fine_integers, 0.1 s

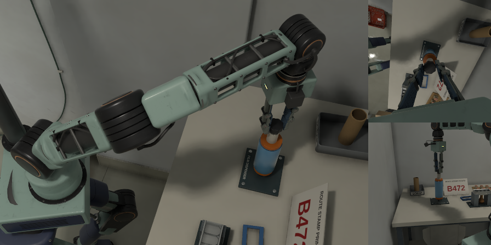R 579 -11 242, 0 0 -100, 99 12 0, 36. Base. Camera 294 -576 1116, 7 56 -83, 99 -12 -1
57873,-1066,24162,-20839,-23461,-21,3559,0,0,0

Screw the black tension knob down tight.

57846,-1323,24162,-22797,-21602,29,0,-1,8,3
